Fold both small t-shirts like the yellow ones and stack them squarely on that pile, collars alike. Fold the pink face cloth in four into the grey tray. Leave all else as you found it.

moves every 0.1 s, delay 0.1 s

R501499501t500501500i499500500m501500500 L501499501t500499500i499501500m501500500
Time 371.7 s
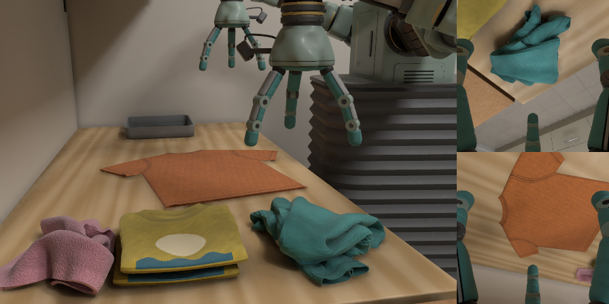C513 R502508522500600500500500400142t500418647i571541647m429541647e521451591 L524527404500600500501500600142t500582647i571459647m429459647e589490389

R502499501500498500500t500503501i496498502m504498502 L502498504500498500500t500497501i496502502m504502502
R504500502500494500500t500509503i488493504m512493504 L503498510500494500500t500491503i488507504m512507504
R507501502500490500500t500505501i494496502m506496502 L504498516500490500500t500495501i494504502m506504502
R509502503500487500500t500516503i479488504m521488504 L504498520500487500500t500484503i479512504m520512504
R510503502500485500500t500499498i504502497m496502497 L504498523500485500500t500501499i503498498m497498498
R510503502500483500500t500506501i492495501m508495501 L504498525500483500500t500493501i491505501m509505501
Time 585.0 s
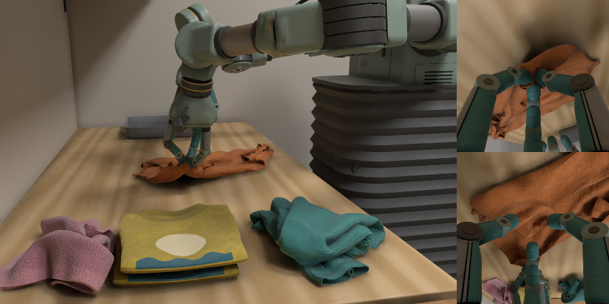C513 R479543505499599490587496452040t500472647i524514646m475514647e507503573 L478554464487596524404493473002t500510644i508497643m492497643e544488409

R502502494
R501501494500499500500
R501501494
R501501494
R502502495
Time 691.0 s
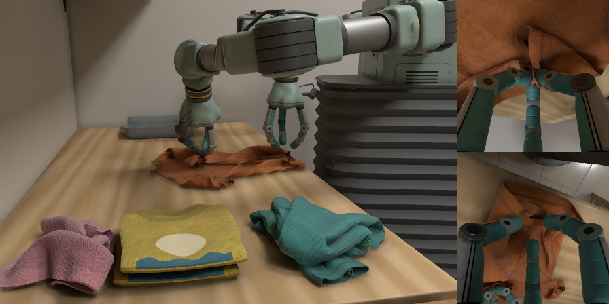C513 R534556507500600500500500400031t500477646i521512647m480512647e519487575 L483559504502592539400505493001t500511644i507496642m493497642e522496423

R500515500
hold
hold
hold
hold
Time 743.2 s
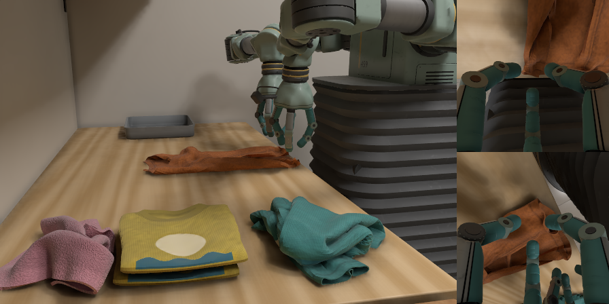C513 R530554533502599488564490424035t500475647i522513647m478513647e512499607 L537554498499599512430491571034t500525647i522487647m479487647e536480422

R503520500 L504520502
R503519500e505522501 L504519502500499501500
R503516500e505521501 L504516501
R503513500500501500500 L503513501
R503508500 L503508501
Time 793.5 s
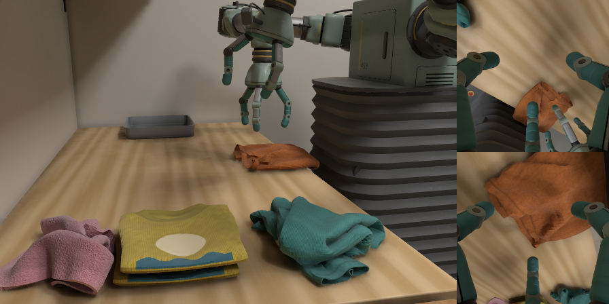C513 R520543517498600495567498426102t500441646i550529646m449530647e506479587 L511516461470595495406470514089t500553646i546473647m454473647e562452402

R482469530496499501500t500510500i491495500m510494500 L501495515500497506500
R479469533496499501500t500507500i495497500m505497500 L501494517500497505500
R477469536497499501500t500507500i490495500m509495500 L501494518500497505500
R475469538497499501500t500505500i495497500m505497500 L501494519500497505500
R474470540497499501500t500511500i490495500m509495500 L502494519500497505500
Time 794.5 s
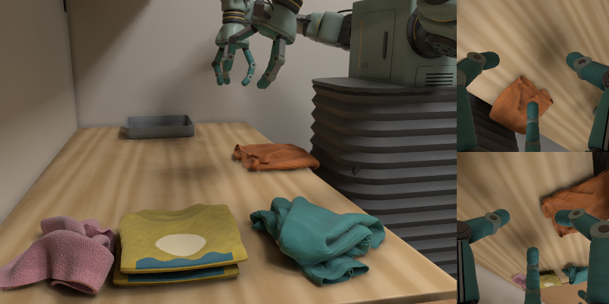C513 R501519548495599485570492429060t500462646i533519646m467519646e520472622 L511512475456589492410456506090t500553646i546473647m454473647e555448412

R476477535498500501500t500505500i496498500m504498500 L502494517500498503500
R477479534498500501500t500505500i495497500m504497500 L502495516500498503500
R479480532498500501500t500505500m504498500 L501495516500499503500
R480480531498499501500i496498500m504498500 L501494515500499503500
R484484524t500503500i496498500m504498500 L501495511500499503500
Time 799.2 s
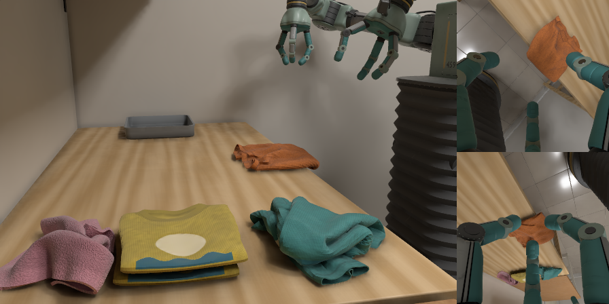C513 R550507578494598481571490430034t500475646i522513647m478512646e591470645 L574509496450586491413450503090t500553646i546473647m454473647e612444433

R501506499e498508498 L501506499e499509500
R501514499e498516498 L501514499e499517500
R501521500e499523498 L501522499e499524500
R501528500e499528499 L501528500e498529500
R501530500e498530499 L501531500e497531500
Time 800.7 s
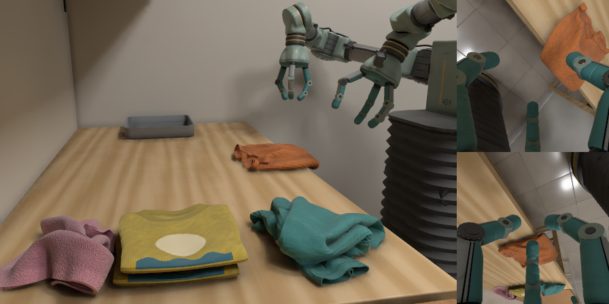C513 R550535578494598481571490430034t500475646i522513647m478512646e591498645 L574537496450586491413450503090t500553646i546473647m454473647e611471433

R501523499e498527498 L501524499e501527499
R501517499e498522497 L501518499e502523499
hold
hold
hold
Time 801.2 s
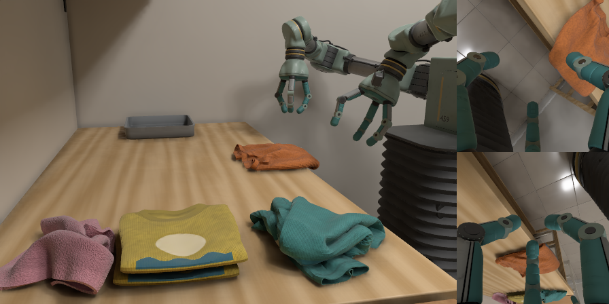C513 R550545578494598481571490430034t500475646i522513647m478512646e591508645 L574547496451586491413451503090t500553646i546473647m454473647e612481433

hold
hold
hold
hold
L501502507500499504500
L501506515500498508500
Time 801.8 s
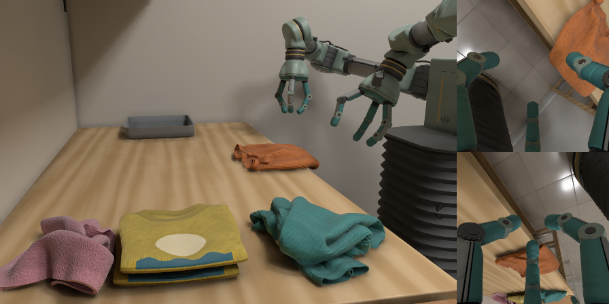C513 R550545578494598481571490430034t500475646i522513647m478512646e591508645 L574547496450586491413450503090t500553646i546473647m454473647e612481433

L499511523500497513500
L497514527500497516500
L495517529501496519500
L493521531501495521500
L491524532501495522500e473505570
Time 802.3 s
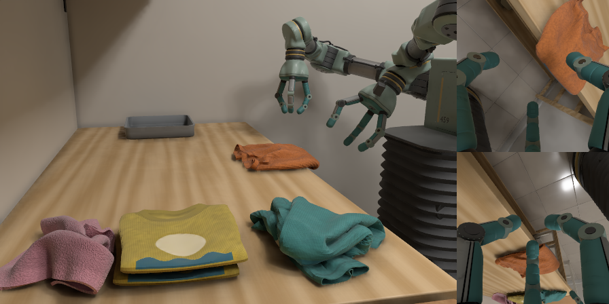C513 R550545578494598481571490430034t500475646i522513647m478512646e591508645 L572552506434574488425434499090t500553646i546473647m454473647e605481446

L489526531501495522500e479502581
L488526528501497521500e488497585
L488525524501498520500e500490593
L488523518500499517500e509490592
L489518512500499513500e513495578
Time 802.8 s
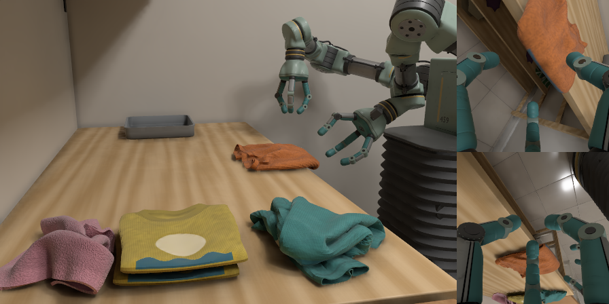C513 R550545578494598481571490430034t500475646i522513647m478512646e591508645 L566563519414549485451413494090t500553646i546473647m454473647e599479488

L493511506500499508500e510499550
hold
hold
hold
hold
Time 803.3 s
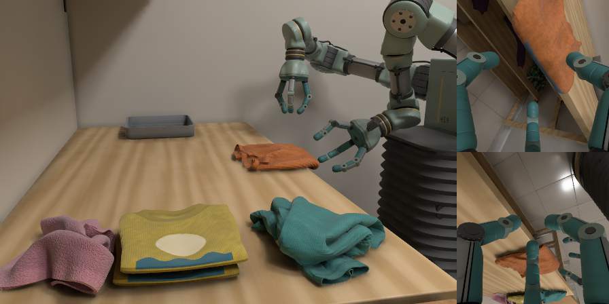C513 R550545578494598481571490430034t500475646i522513647m478512646e591508645 L564566520411543484457410493090t500553646i546473647m454473647e602479501

hold
L500499500
L498499499
L495499499
L494499498
L493499499
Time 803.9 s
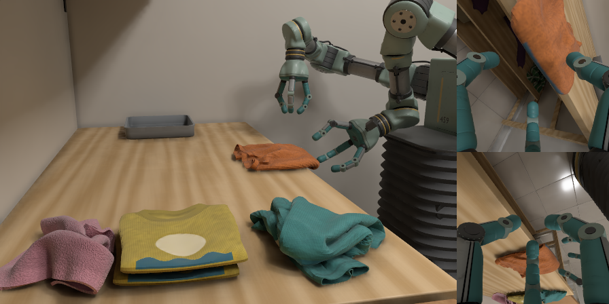C513 R550545578494598481571490430034t500475646i522513647m478512646e591508645 L563566520411543484457410493090t500553646i546473647m454473647e602479500

L494499499
L494499499t500499500i499500500m500501500
L494499498e500501499
L494499498500500501500e499501499
L494499498m501500500e499501499
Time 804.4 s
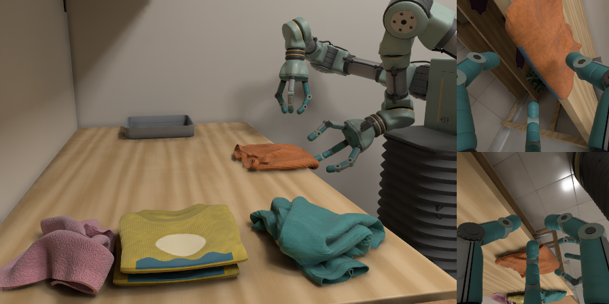C513 R550545578494598481571490430034t500475646i522513647m478512646e591508645 L560566520411543484457410493089t500552646i545473647m454474647e601479498

L494499499e498502497
L494499499i500501500e498502496
L494499499e498502496
L494499498e498502496
L493499499
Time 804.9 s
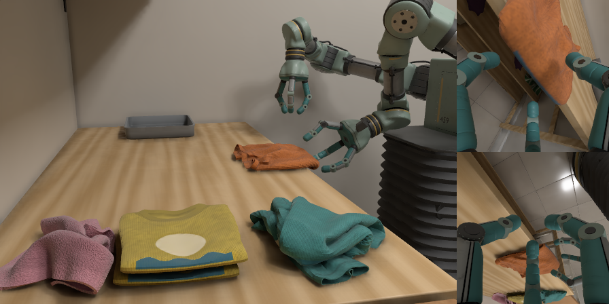C513 R550545578494598481571490430034t500475646i522513647m478512646e591508645 L557567520411543484458410493088t500552646i545474647m455474647e601479498

L493499499
L494499499
L494499498i499500500
L494499498
L494499498
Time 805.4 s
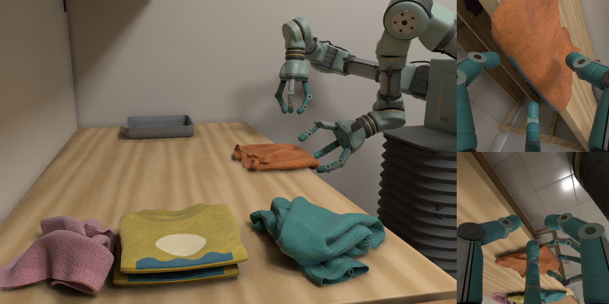C513 R550545578494598481571490430034t500475646i522513647m478512646e591508645 L553567519411543484458410493088t500552646i545474647m455474647e601479496

L494499499
L494499499
L493499499
L493499498
L493499498e499502499
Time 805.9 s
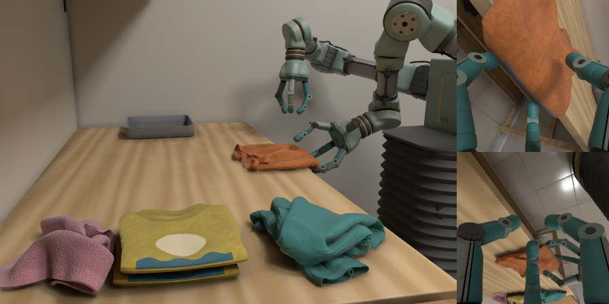C513 R550545578494598481571490430034t500475646i522513647m478512646e591508645 L550567519411543484458410493088t500552646i545474647m455474647e600480494

L494499499t500499500e499501500
L494498499t500497500i496502500m504502500e499502499
L494498499t500499500i499501500m501501500
L494499498
L496499498
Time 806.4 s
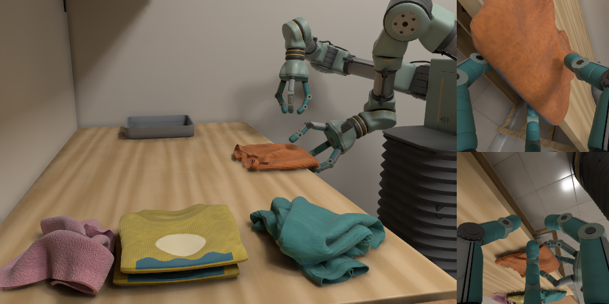C513 R550545578494598480571490430034t500475646i522513647m478512646e591508645 L547567519411543484458410493084t500550646i543475647m456475647e599480493

L498499499
hold
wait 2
Lt500498500i498501500m502501500
L501499499500500501500t500489499i487508498m513507498
Lt500498500i497502500m503502500
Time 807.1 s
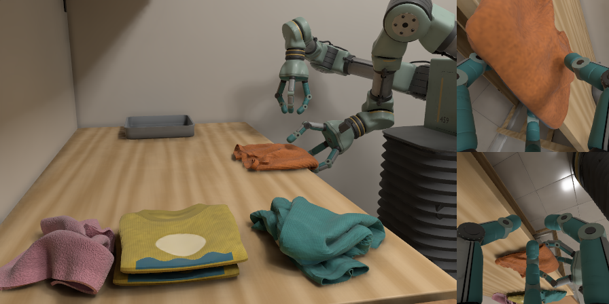C513 R550545578494598481571490430034t500475646i522513647m478512646e591508645 L546567519411543484458410493083t500550646i543475647m457475647e599481493

Lt500500501i501500500
Lt500504501i505497501m495497501
Lt500501500
Lt500498500i498501500m502501500
L501498500t500490498i487507498m514508498
Lt500497500i497502500m503502500
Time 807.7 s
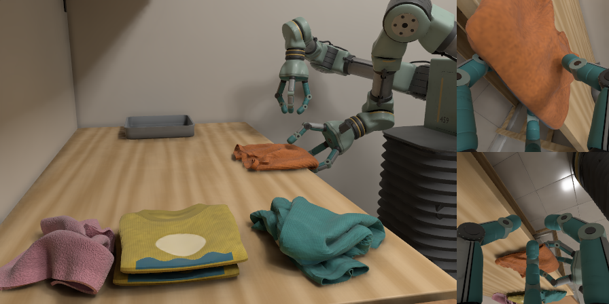C513 R550545578494598481571490430034t500475646i522513647m478512646e591508645 L546567519411542484458409493078t500547647i541477647m459477647e599481493

Li501500500m499499500
Lt500499501i502499501m498499501
Lt500498500
hold
hold
Lt500497500i498501500m502501500
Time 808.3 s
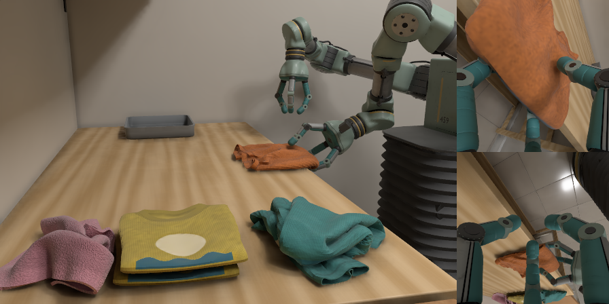C513 R550545578494598481571490430034t500475646i522513647m478512646e591508645 L546567519411542484458409493066t500541647i536480647m465480647e599481493

Lt500494499i493504498m508504498
Lt500499500i498501500m502501500
Lt500492498i490506497m510506497
Lt500498501i499500501m501501501
L501498499t500495499i494503499m506503499
Lt500501501i501499501m499499501
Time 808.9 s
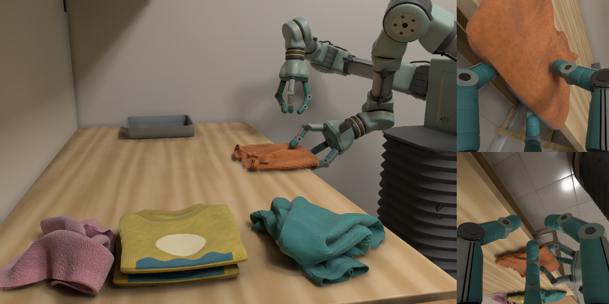C513 R550545578494598481571490430034t500475646i522513647m478512646e591508645 L546567519411542484458409493049t500534646i528484645m473484645e599481493

Lt500498500i497502500m503502500
Lt500487496i485509494m516509494
Lt500497501i499501501m501501501
Lt500491498i489506497m510506497
Lt500490497i489507496m511507495
Li487507495m513507495
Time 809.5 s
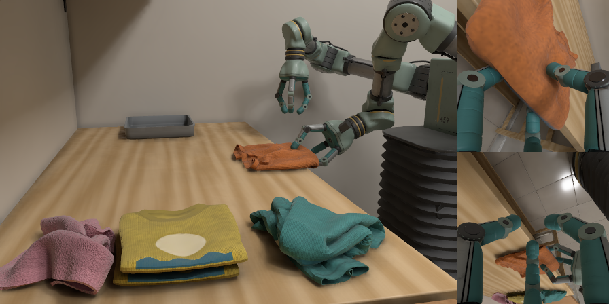C513 R550545578494598481571490430034t500475646i522513647m478512646e591508645 L546567519411542484458409493034t500527645i521488645m480488645e599481493

Lt500490497i488507495m512507495
Li493504498m507504498
L501498499t500487495i487508493m513508492
Lt500486494i486508492m514509491
L501497499t500478488i477514482m524514481
L501497500500499500500t500477487i476514481m525515480
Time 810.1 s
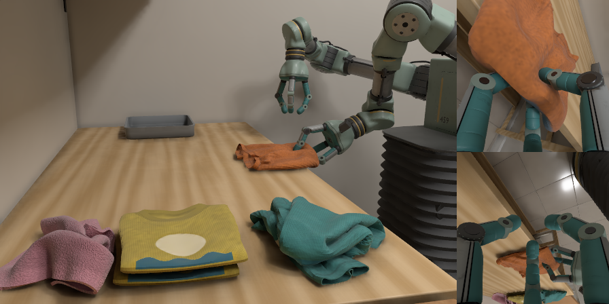C513 R550545578494598481571490430034t500475646i522513647m478512646e591508645 L546566519411542484459409493008t500516643i509495641m491494641e599481493

Li475514480
Lt500477486m525515479
L501498499i475515479m525516479
L501497499t500477486
hold
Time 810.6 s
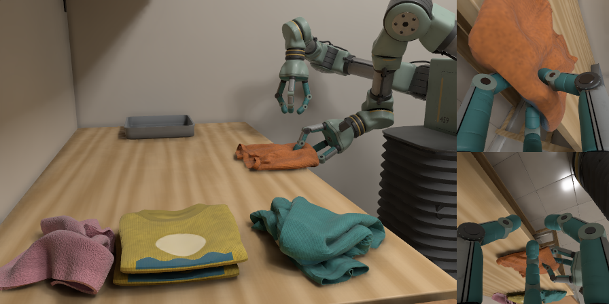C513 R550545578494598481571490430034t500475646i522513647m478512646e591508645 L546566519411542483459409493006t500514643i508495641m492495641e600480493

L501497499
hold
hold
L501498500
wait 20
L500494498501500498500
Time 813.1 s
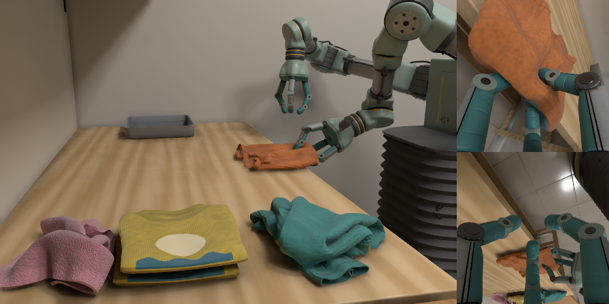C513 R550545578494598481571490430034t500475646i522513647m478512646e591508645 L546565519411542483459409493006t500514643i508495641m492495641e600480493

L498488498501501496500
L497482498502501493500m526516478
L496480498502501492500
L495480498503500490500
L494480497503500489500i474515479
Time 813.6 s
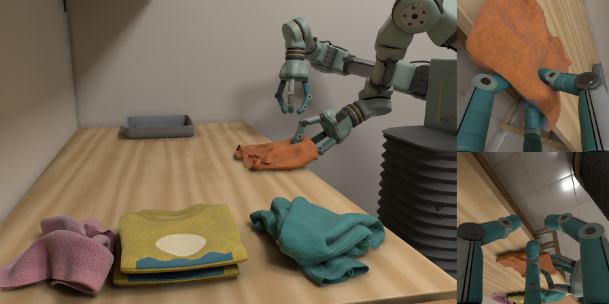C513 R550545578494598481571490430034t500475646i522513647m478512646e591508645 L545561518414549485451413492006t500514643i508495641m493494642e601476486

L492479497503500488500t500477486
L492479497503501487500e509489475
L491479497503501486500t500476486i474515478e508491478
L491479498503501486500e507493481
L491481498503500487500t500476485i474516477
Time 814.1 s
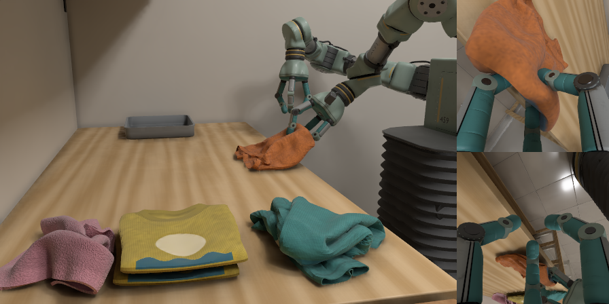C513 R550545578494598481571490430034t500475646i522513647m478512646e591508645 L541553518425565487436424489006t500514643i508494642m492494642e605471475

L491484498503500487500m527517476
L492487498502500489500
L493489498502500490500
L494491498502500491500
L495493498502500492500
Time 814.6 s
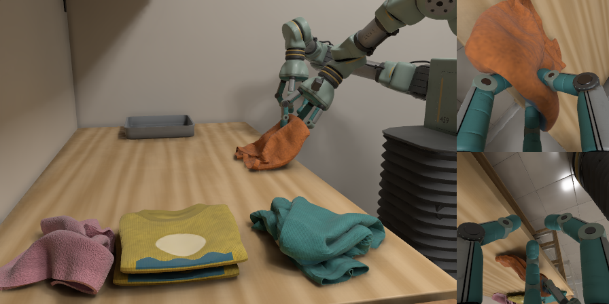C513 R550545578494598481571490430034t500475646i522513647m478512646e591508645 L538548517437577489424436487006t500513643i508494642m493494642e606470469

L497495498
hold
hold
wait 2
L501498499
R501494499e499496499 L501494499e498497502
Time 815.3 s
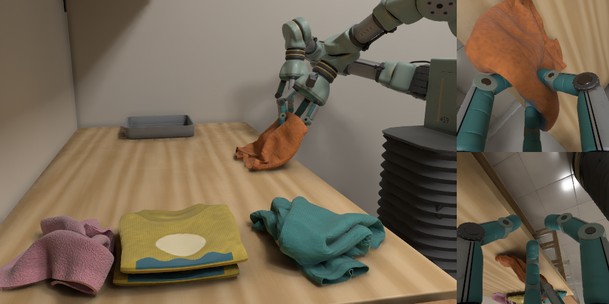C513 R550545578494598481571490430034t500475646i522513647m478512646e591508645 L536547517442581490420441486006t500513643i508494642m493494642e605471468

R501488499e499490499 L501488499e498491502
R501479499e499481499 L501479499e498482502
R501472499e499475498 L501472499e499477501
R501467499e499472498 L501467500e500474501
R501468499e499473498 L501468500e499475501
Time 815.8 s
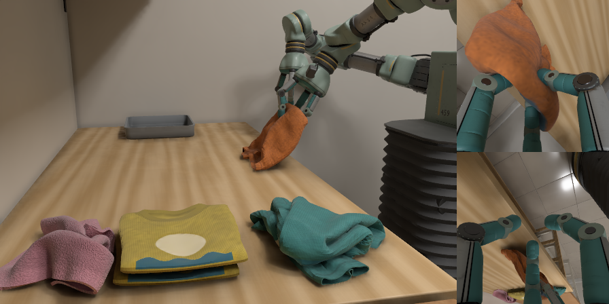C513 R550538578494598480571490430034t500475646i522513647m478512646e591503645 L536540517442581490421441486006t500513643i508494642m493493642e606465468

R501470500e498474498 L502471499e498476501
R501472500e498475499 L502473499e498476500
R501472499e499475499 L502473499e498476500
R502472499e499475499 L501472499e498476501
R502472499e499475499 L501472499e498476501
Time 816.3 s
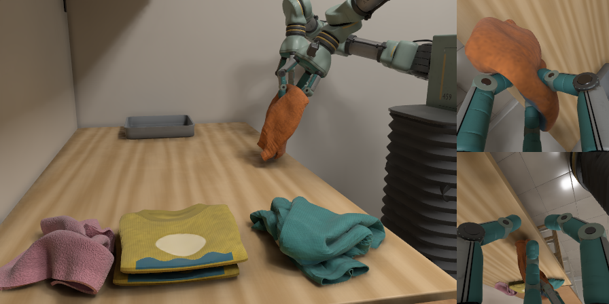C513 R549526578494598480571490430034t500475646i522513647m478512646e591491644 L536528517442581490421441486006t500513643i508494642m493493642e606454468

R502473499e499475499 L501472499e498476501
R501472499e499475499 L501473499e498476501
R501473499e498475499 L502473500e498477501
R501474499e498476499 L502474500e497477501
R501474499e498476499 L502474500e497477501
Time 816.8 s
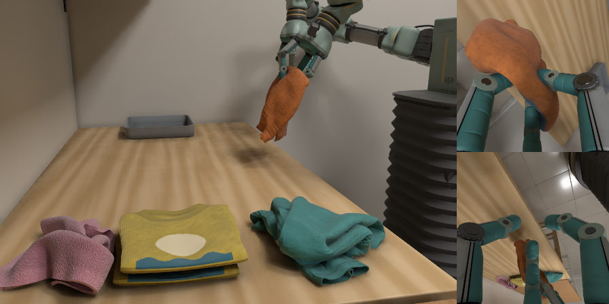C513 R550515578494598480571490430034t500475646i522513647m478512646e591480644 L536516517442581490421441486006t500513643i508494642m493493642e606442468

R501476500e498477499 L501477499e496478501
R501481500e499481500 L501482499e496482501
L501489499
R502495499
hold
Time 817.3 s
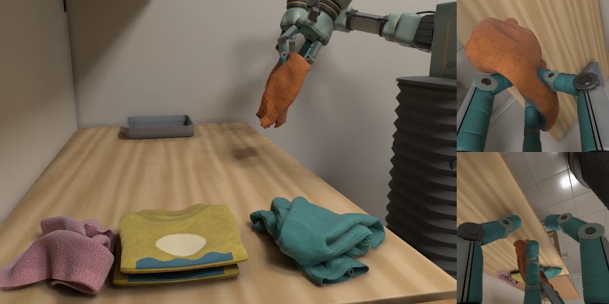C513 R549507578494598480571490430034t500475646i522513647m478512646e591471645 L536509517442581490420441486006t500513643i508494642m493493642e605433468

hold
hold
hold
hold
hold
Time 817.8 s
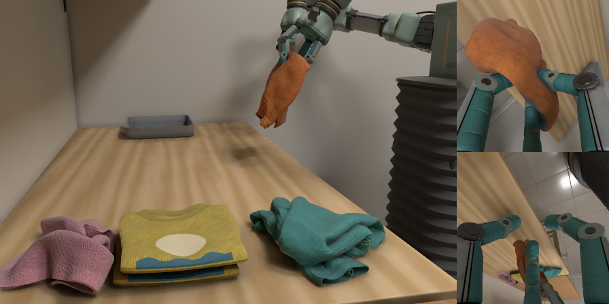C513 R550507578494598481571490430034t500475646i522513647m478512646e591470645 L536509517442581490421441486006t500513643i508494642m493493642e606433468

hold
hold
hold
hold
hold
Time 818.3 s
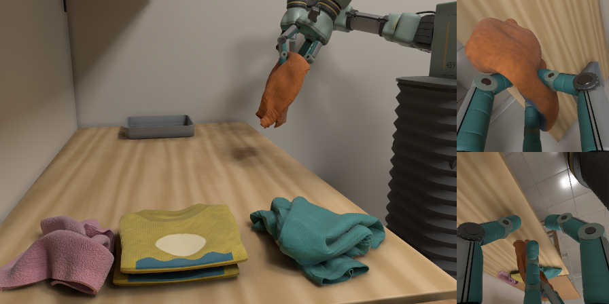C513 R550507578494598481571490430034t500475646i522513647m478512646e591470645 L536509517442581490421441486006t500513643i508494642m493493642e606433468

hold
hold
L502498499501498499500
L502498499503497498500
L501498500504495497500
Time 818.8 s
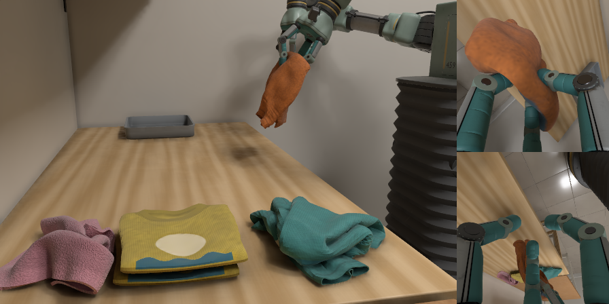C513 R550507578494598481571490430034t500475646i522513647m478512646e591470645 L536509517443581490420442484006t500513643i508494642m493493642e605433468

L501499500505495496500
L501499500505494496500
L501498500506494496500
L501498500506494496500
L501498500506494496500
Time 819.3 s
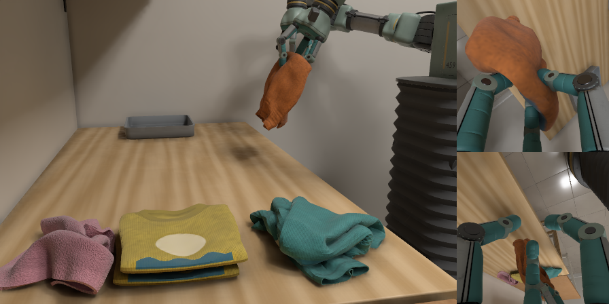C513 R550507578494598481571490430034t500475646i522513647m478512646e591470645 L536509517448585492419447475006t500513643i508494642m493493642e605434467

L501498500506494496500
L501498500506493496500i473516477
L501498500506493495500
L501498500507492495500
L501498500507492495500
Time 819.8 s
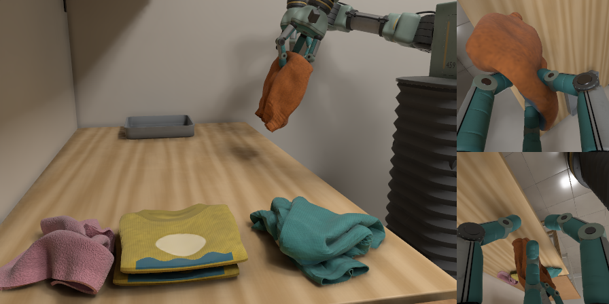C513 R550507578494598481571490430034t500475646i522513647m478512646e591470645 L536509518454589494419455463006t500513643i508494642m493493642e603436466

L500499500507492495500
L500499500508491494500
L501498500508491494500m526518476
L501498500509490494500
L501498500509490494500
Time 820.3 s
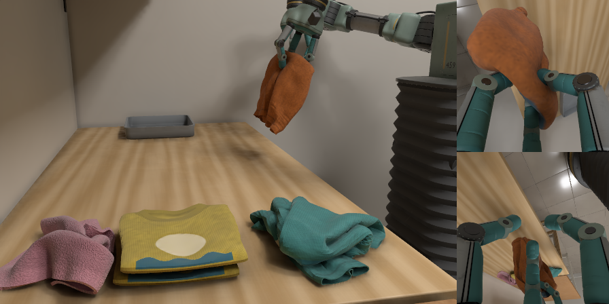C513 R550507578494598481571490430034t500475646i522513647m478512646e591470645 L536509518462593499421467448006t500513643i509494642m493493642e602439465

L500499500509490494500
L500498501509490494500
L500498501509490493500
L501498501510489493500
R501499499500501500500 L500499500511488493500
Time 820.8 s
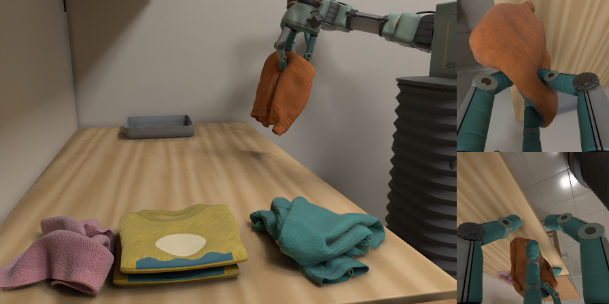C513 R550507578494598481571490430034t500475646i522513647m478512646e591470645 L536509519471596506427482434006t500513643i509495642m494493642e600442463

R501499499501503499500 L500499501512487493500
R502500498501504499500 L499499501512487492500
R502501497501504499500 L499499501512486492500
R503502497500504499500 L497499500513486492500i473516476
R503503496501504499500 L497499501513486492500
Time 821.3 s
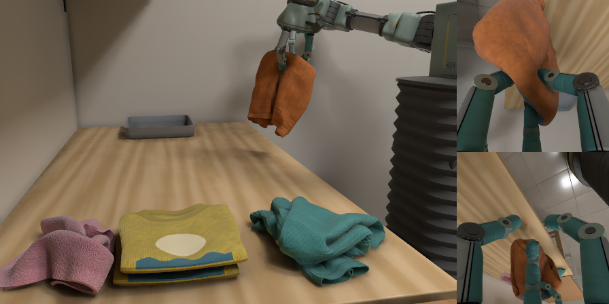C513 R550508578494598482567490427034t500475646i522513647m478512646e591470644 L535509520481596519442504418005t500513643i509495642m494493642e598448460

R504504496501505499500 L496499501513487492500
R504505495501505499500 L496500501512487492500
R504505494500504499500 L495500501512487492500
R504506494500504499500 L495501501512487492500
R505506494501504499500 L494500501512487493500
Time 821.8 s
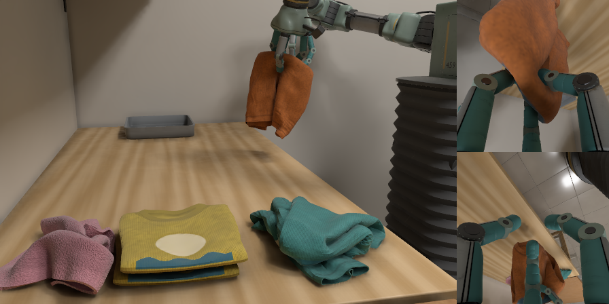C513 R551510576495598482563489423034t500475646i522513647m478512646e590470644 L533509521487594531459523412005t500513643i509495642m494493642e596452458

R505507494501504499500 L494500500511488493500
R505507493501503499500 L494500501511488494500
R505507493500503499500 L494501501510489494500
R505507494500503499500 L495501502510489494500
R505506494500504499500 L494500501509490494500
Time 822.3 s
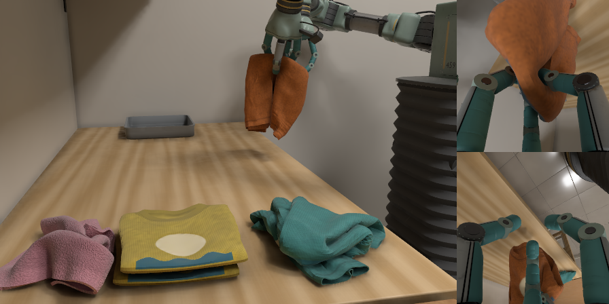C513 R552514574496599484559489420034t500475646i522513647m478512646e589471643 L530510523490589544478541411005t500513643i509495642m495493642e594458456

R504506494501503499500 L495500501509490494500
R504506494501503499500 L495500500509491495500
R504506494501503499500 L495501500509491495500
R504506494 L495501500508491495500
R504506494500503499500 L495500501508491495500
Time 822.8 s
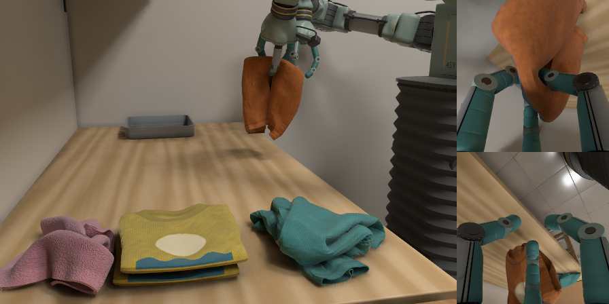C513 R553517571497599485554489417034t500475646i522513647m478512646e588472642 L527511523491584553494553415005t500513643i509495642m495493642e593463455

R505506495 L496500501507492496500
R505505495500503499500 L496500501507493496500
R504505495 L496500500507493496500
R504505495501502500500 L496500501507493496500
R503505495501502500500 L497500501506493496500
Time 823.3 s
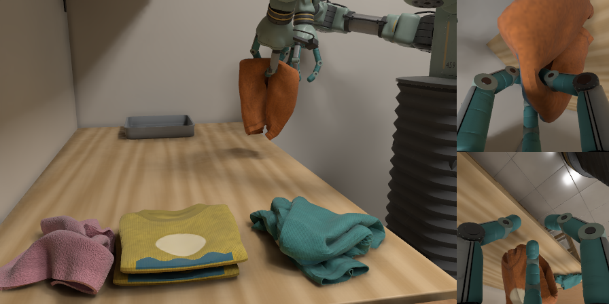C513 R555520570497599485551488415034t500475646i522513647m478512646e587473641 L524511524490579560507561421005t500513643i509495642m495493642e592467454

hold
L500499500502497499500
R502499499
hold
hold
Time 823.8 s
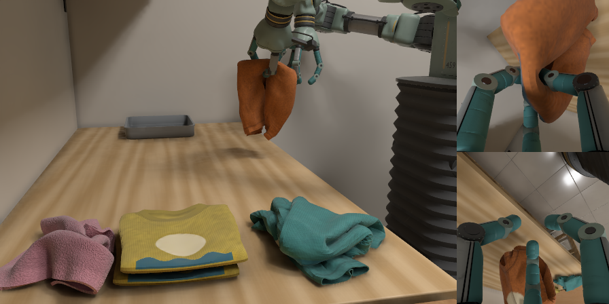C513 R555522569497599486550489414034t500475646i522513647m478512646e587473640 L523511525489577563513564424005t500513643i509495642m495493642e592469453

hold
hold
hold
L503498499
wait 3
L502499499
B501501500
B503505500
